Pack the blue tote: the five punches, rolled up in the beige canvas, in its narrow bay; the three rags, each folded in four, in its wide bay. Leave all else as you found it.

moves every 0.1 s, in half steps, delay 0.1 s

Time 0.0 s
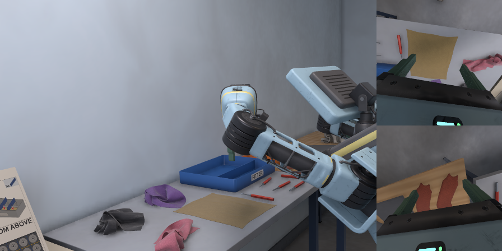C508 R693606730499600501432500427110e644566672 L541584596500600500433500426110e535550523

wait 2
R500502500 L500502500
Re500496500 Le499494498
Re499492498 Le499490498
Re499490498 Le498488497
Re499490498 Le498488497
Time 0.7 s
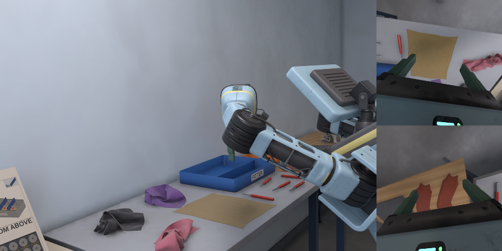C508 R693606730499600501432500427110e644565672 L541584596500600500433500426110e535549523

R500502500e499486498 Le499484496
Re499486498 L500504500e498482497
Re499482498 Le496480495
Re500480497 Le499478496
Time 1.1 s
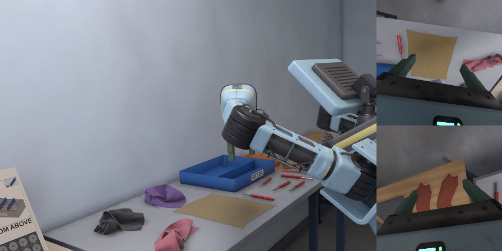C508 R693607730499600501432500427110e643562671 L541584596500600499433500426110e534546522

R500504500e500484497 Le499480496
Re500484497 Le498480497
Re502478496 Le498474497
Re502476496 Le500470497
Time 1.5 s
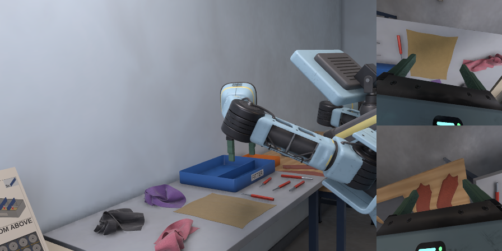C508 R693607730499600501432500427110e643558671 L541584596500600500433500426110e534541521

Re503476495 Le500470497
Re506474495 L500502500e502470499
R500502500e508472494 Le503468498
Re509472493 L500502500e506466498
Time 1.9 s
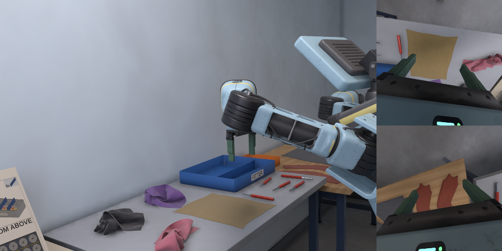C508 R693607730499600501432500427110e644552670 L541584596500600499433500426110e534534520

Re512472493 Le507466499
Re514472492 Le508466501
R502500499e517470492 Le511464501
Re517474492 L500500500e511470501
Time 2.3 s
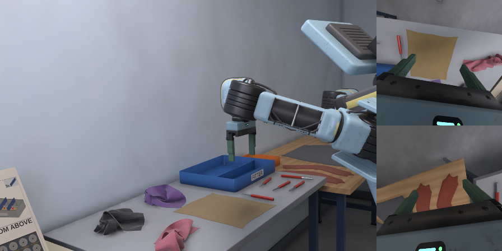C508 R693607730499600501432500427110e647546668 L541584596500600499433499426110e536527520

Re517478492 Le511476501
R500498500e514482492 Le510480500
Re512484493 L500498500e510482500
Re511488494 Le508486501
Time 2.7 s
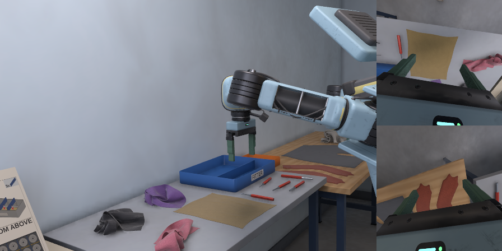C508 R693607730499600501432500427110e650541666 L541584596500600500433500426110e538521520

R500496500 L500494500
R500496500e505492496 Le504492499
hold
hold
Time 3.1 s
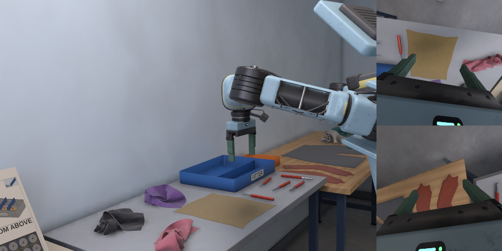C508 R693607730499600500432500427110e652539666 L541585596500600499433499426110e539519521

hold
hold
hold
hold
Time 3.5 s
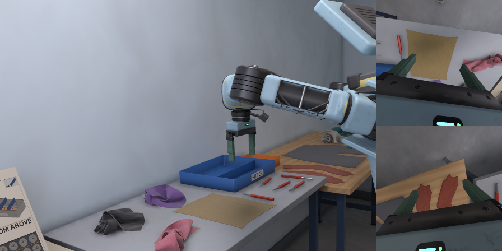C508 R693607730499600501432500427110e652539666 L541584596500600499433500426110e539518521

B505503502
B515510505
B527518508
B538524511
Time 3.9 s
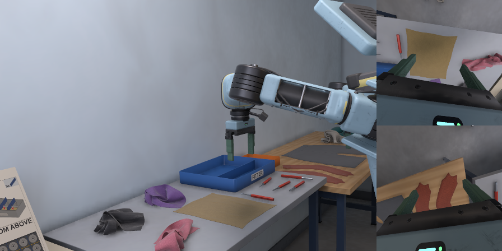C508 R690607731499600501432500426110e649539666 L539583596499600499433499425110e537518520

B545529514
B549532515
B551534516
B550532515
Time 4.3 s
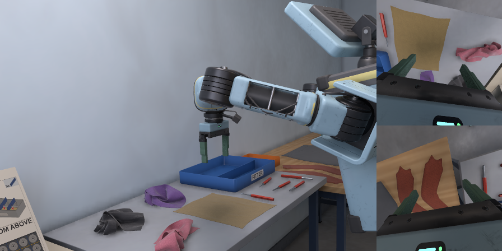C508 R660607735499600501435500424110e622539669 L514584594500600499436499423110e516518519

B545529514
B538525512
B529519509
B518511506
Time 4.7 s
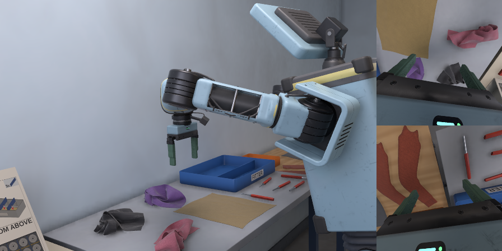C508 R628607739500600500439500421110e594539671 L488584592500600499440500420110e494518516

hold
hold
hold
hold
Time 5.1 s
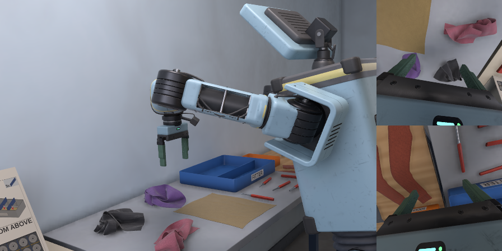C508 R621607739500600501439500420110e587539671 L483584591500600499441500420110e489518516

hold
hold
hold
L503498500
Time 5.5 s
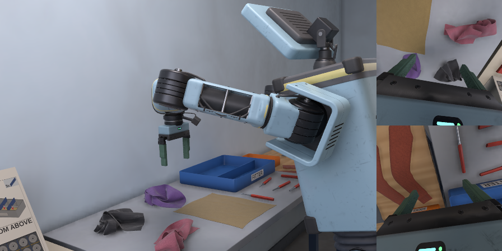C508 R621607739499600501439500420110e587539671 L483584591500600499441500420110e489518516

hold
hold
hold
hold
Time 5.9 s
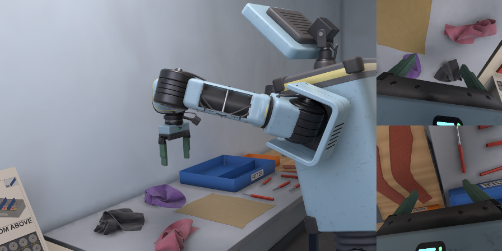C508 R621606739499600501439500420110e587539671 L484584591500600499441500420110e489518516

R504498502500498497500
R508496501499496493500
R510496503498492491500
R512494503499490488500
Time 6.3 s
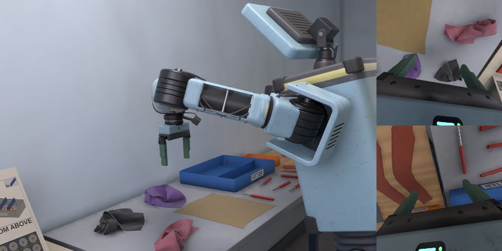C508 R622606740502600500441501420110e587539671 L484584591500600499441500420110e489518516

R518492504499490486500
R518490504498488484500
R519488505497484480500e498522497
R523486507495482478500e498526497
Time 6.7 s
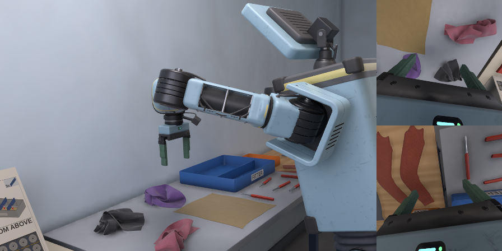C508 R626604740512599500448506415110e587541671 L484584591500600499441500420110e489518516

R526482507496482475500e498524497
R526478507495480471500e498524497
R525474509492478468500e496526495
R526472510492476463500e498530494
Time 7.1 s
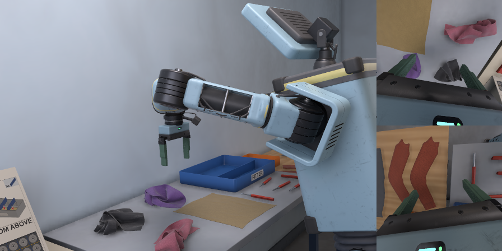C508 R631601742531595499462511408110e586546670 L484584591500600499441500420110e489518516

R524468511490474462500e498534494
R517458512489474460500e498532491
R513458513487472454500e498536491
R507452512486472450500e500538490
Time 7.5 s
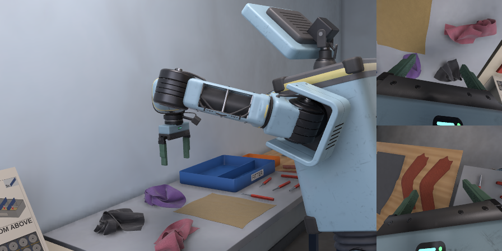C508 R636593744557582501484512402110e586553669 L484584591500600499441500420110e489518516

R500448513485474448500e500540490
R490444513482474445500e500542487
R480442513481474441500e502546486
R467438510482474438500e502544483
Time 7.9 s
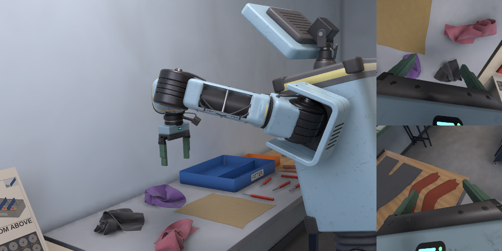C508 R636582747583555507508501400110e586562666 L484584591500600499441499420110e489519516

R452440507482474435500e502548480
R435444505481476434500e505550481
R417450502481478428500e507550479
R402456496483478424500e509552475
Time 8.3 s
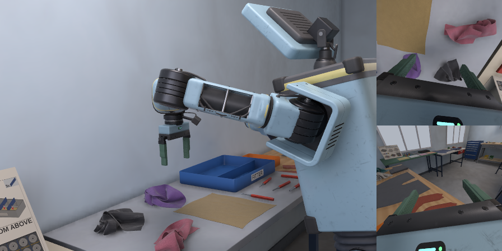C508 R626569749597512520522479405110e586572662 L484584591500600499441500420110e489518516

R388464487484480421500e513554474
R386478478487486416500e523560477
R410490477492494409500e539568485
R462494484497508408500e563572499
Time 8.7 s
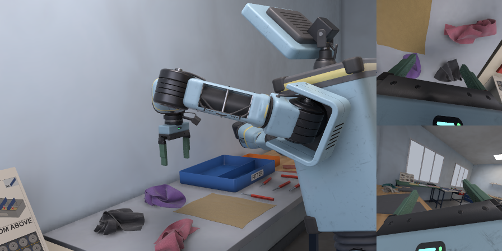C508 R603561746585460534515456411110e589583657 L484584591500600499441500420110e489518516

R524486499503524413500e588568517
R569474507510534419500
R581464505513538423500
R571458500517540425500
